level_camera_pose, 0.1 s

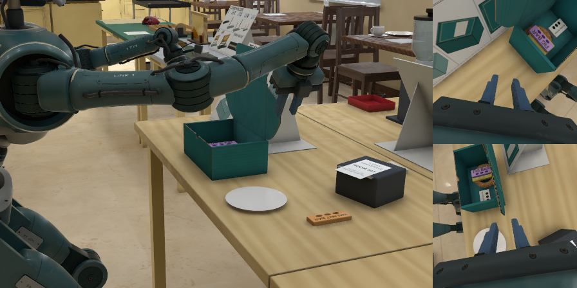R 168 344 1344, -17 87 47, 94 -1 35, 28. L -71 415 1739, 40 88 -28, -55 -2 -83, 28. Base. Camera 543, 0 31 95, 100 0 0
R542586586483587547594499535028 L482604685540588472445498417028 B500500500

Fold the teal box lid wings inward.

L484601688535587465432498427028
